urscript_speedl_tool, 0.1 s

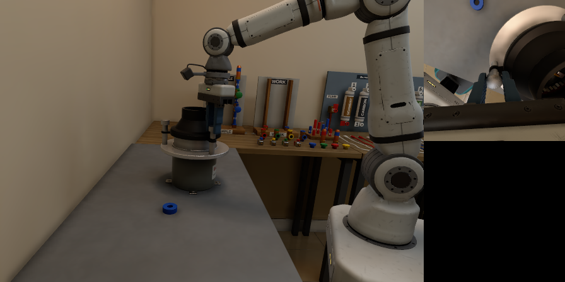R 14 155 746, 0 100 0, -55 0 83, 25. Camera 1175, 2 25 97, 100 -6 0

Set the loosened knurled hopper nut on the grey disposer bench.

speedl(in_tool([0.004, 0.003, -0.019, 0.00, 0.00, 0.00]), a=5)
rq_move(255)
